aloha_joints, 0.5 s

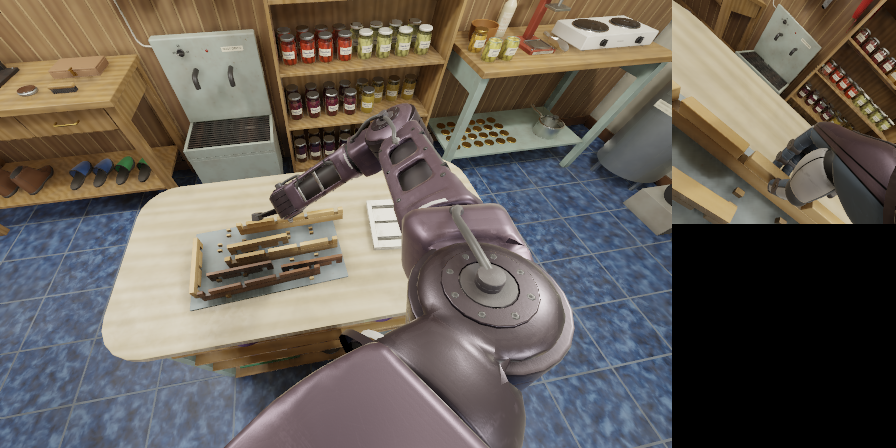R joints 77 48 -118 93 32 -59 112, 524 -276 72, 0 0 -100, 83 -56 0, 7, tips 12 28 105, 20 48 106, 5 48 105, -8 34 50, -17 32 45. Torso joints 809. Base. Head -44 55. Camera 104 -53 680, 41 -40 -82, -70 -72 0
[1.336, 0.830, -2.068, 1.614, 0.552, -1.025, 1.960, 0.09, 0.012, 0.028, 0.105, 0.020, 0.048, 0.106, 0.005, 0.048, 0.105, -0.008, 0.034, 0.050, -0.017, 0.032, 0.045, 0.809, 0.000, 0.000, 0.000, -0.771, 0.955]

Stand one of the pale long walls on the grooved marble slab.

[1.508, 1.093, -2.096, 1.848, 0.604, -1.063, 1.829, 0.00, 0.015, 0.047, 0.098, 0.018, 0.038, 0.102, 0.005, 0.040, 0.101, -0.008, 0.034, 0.049, -0.016, 0.032, 0.045, 0.808, 0.000, 0.000, 0.000, -0.769, 0.955]
